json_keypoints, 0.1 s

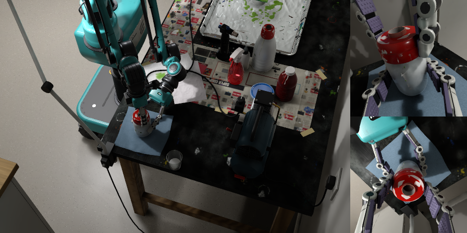R 329 -487 109, -1 0 -100, 65 -76 -1, 65. L 329 -485 45, -25 -91 -34, -96 27 1, 66. Camera 847 -1361 1568, -22 52 -83, 94 34 -4
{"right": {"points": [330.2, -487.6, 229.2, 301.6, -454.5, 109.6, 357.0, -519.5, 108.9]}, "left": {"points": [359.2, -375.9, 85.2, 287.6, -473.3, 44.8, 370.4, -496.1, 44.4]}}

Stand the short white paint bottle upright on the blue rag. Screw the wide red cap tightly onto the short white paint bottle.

{"right": {"points": [330.3, -488.1, 229.4, 293.2, -446.3, 109.9, 365.5, -528.6, 108.8]}, "left": {"points": [361.6, -375.9, 85.3, 271.8, -467.2, 45.2, 386.9, -501.1, 44.3]}}
